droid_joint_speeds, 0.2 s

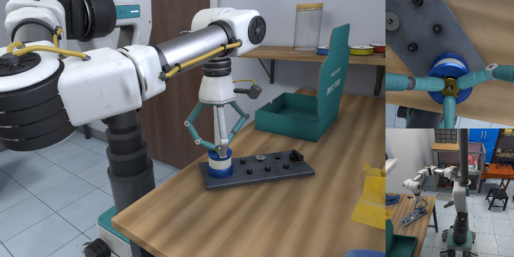R joints 78 37 -76 116 -102 99 7, 417 -57 49, 0 0 -100, -34 -94 0, 17, tips 0 -14 166, 14 7 167, -13 7 167. Torso joints 261. Camera 727 -548 379, -57 72 -39, 80 59 -6

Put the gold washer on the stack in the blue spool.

[0.01, 0.00, 0.01, 0.00, 0.01, 0.01, 0.00, 0.91, 0.000, -0.005, 0.001, 0.019, 0.006, 0.009, -0.018, 0.009, 0.009, 0.000]
